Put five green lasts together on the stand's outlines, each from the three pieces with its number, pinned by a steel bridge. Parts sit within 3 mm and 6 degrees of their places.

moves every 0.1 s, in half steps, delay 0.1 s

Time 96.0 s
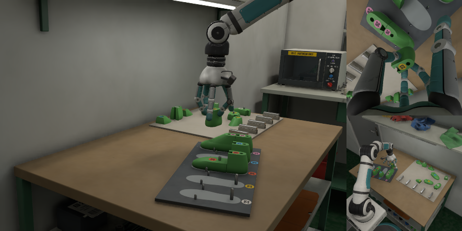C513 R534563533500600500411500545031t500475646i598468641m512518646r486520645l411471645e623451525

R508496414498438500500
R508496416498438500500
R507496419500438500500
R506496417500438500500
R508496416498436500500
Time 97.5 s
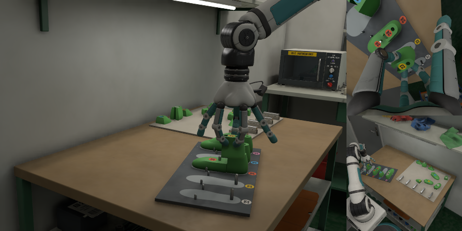C513 R539566463501600499469500405031t500475646i598468641m513518646r486520645l411471645e624454494

R504530483
R504520498500500500500
hold
hold
hold
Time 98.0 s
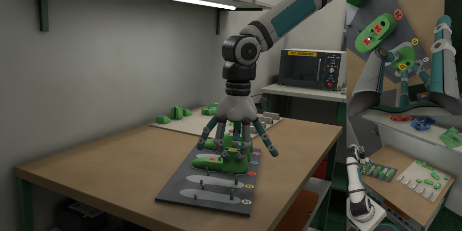C513 R539572460500600499472499404031t500475646i598468641m513518646r486520645l411471645e622458491

hold
hold
Rm501493498r498495499
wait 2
R504502500500500504500
R504506500499500506500
R504506500
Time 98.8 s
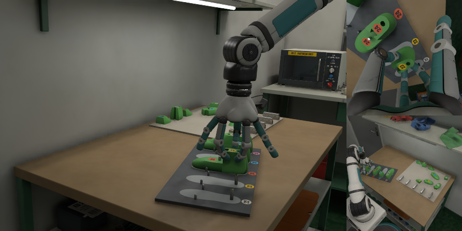C513 R539573460499600499472499404031t500475646i598468641m513518646r486520645l411471645e623458491

R502506502
R502508502
R502508502
R502504500
hold
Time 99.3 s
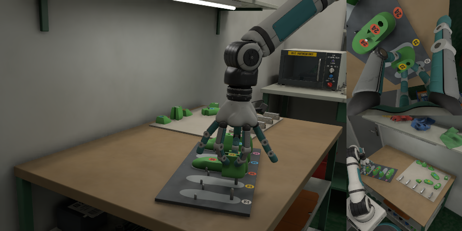C513 R539576460498600499472498404031t500475646i598468641m513518646r486520645l411471645e622459491

hold
hold
R504504502
R504514502498500500500
R502522500
R502524500
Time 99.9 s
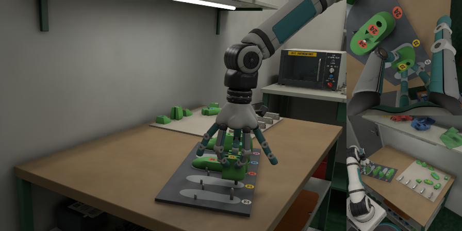C513 R539579460498600498472497404031t500475646i598468641m513518646r486520646l411471645e621461490

R504518500
hold
Rt501508497m500494498r497494499
hold
hold
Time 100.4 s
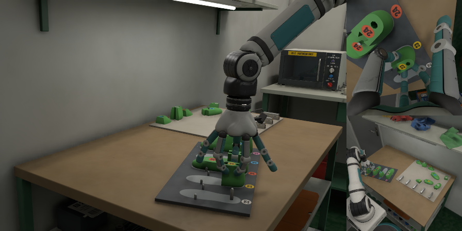C513 R539582460498600498472497404031t500475646i598468641m513517646r486519646l411471645e620462490

R502498502t500504498i501500500m500497499r499497499
R502496502t500500499m501500500r501500500
Rm501500500r500501500
Rt500499500m501501500r499501500
Ri499500501m501501500r498501500
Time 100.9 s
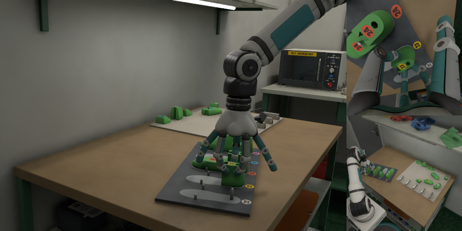C513 R539582460498600498472497404034t500473646i599468641m514519647r486521646l411471645e620462490

Rt500499500m501501500r498501500
Rt500495500i501500500m503504500r497504500l498500499
Rt500494500i507498495m505507500r496505500l488496493
Ri506498496l485495491
R502496500t500500501i514496489m501502500r500500501l480493485
R502484500t500500501m499499499r500500501l486495489
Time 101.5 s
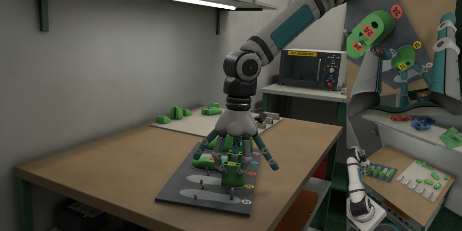C513 R539582460498600498472497404047t500467646i603467638m518525647r481525646l399467638e620462490

R504466502t500503499i506498494m497495499r502497499l493498495
R513452523500504500500t500502500i503499497m500499500r501499500l496499497
R522446550500512498500t500502499m500499500r501499499l499500499
R531456575500528498500t500499501m501501501r500501501
R539476594500544498500t500499500m500501500r500500501
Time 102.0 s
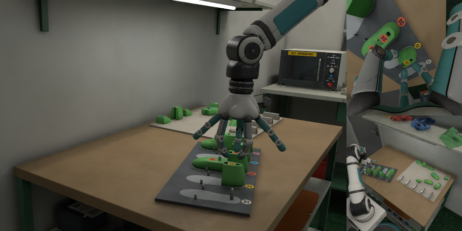C513 R541571467498600498466497406042t500470646i612464630m517523646r483524646l388464630e624454494

R542490600500554498500t500503499i499500501m498498499r502498499l501500501
R539496596500558498500t500499500i500499500m500501500r500499500l499500500
R539500592500560498500t500501501
R539500592500562498500r499501501
R539498594500562498500
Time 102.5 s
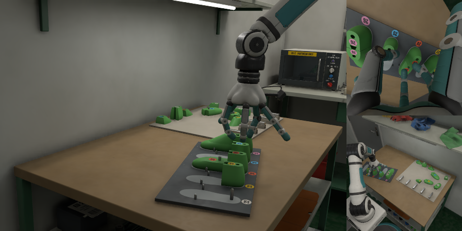C513 R552570494498600498422497437042t500470647i613463629m517523646r483523646l388464630e631443506

R539498594500562498500
R539500592502562498500l498499498
R539500592502560498500
R539500594500560498500
R539500594500562500500l500500499
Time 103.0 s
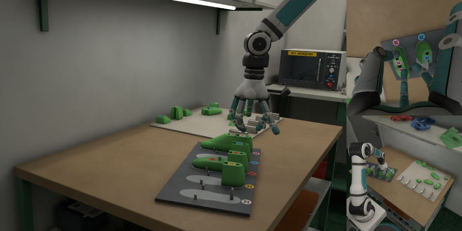C513 R562570520499600498400499492042t500471647i613463629m517524646r483524647l387463629e636438517

R539500594500562500500
R539498592502560498500l500500499
R539500592502560498500l498499498
R539500592500562498500l498499498
R539500594500562498500
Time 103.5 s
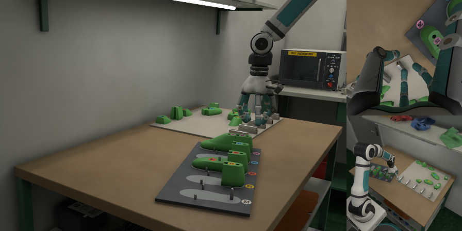C513 R572571546499600499413500550042t500471647i613463629m517524646r483524647l391464632e641435528

R539500594502562500500l496499496
R539500594502560500500l496499496
R539498592502560498500
R539500592500562498500
R537500594502562500500
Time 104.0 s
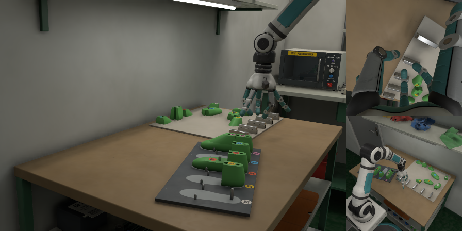C513 R582571572500600499457501590042t500471647i613463629m517524646r483524647l390464632e645435539

R539500594502560500500
R539500592502560500500
R539500592502562500500
R539500594500562498500
R539504594500558498500
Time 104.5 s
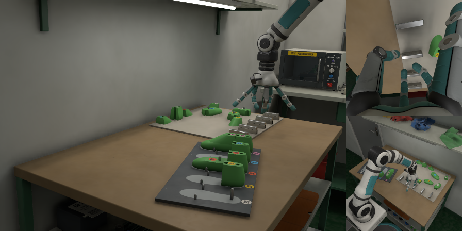C513 R592571598500600499516501599042t500471647i613463629m517524646r483524647l390464632e649437551

R539508594502554500500
R536516586502542500500
R531522573502528500500
R522524548502514500500
R511524525502506500500
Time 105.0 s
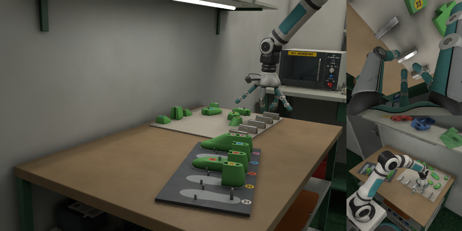C513 R600576622500600499553500585042t500471647i613463629m517524646r483524647l390464632e650444564

R505516507
hold
hold
hold
hold
hold
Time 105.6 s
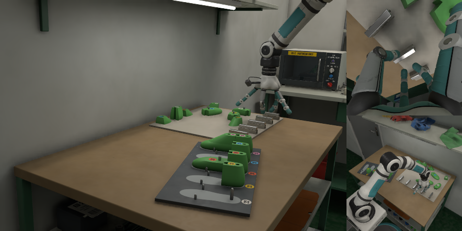C513 R601579624500600500554500584042t500471647i613463629m517524646r483524647l390464632e650447567

R500500498
hold
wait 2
R502504500t500504500m499498501r502497500l497499497
R502512500t500506500m498496501r503495500
R502522500t500506500m497496500r504495500
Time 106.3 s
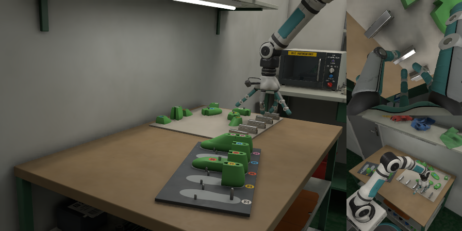C513 R601580624500600500554500584040t500473647i613463629m517523647r483523647l390464632e650447567

R502526498t500506500m496495500r504495500
R502522498t500506500m496495500r504495500
R502516500t500506500m497495500r504495500
Rt500506499m496495499r504495499
R502500500t500506499m496495499r504495499
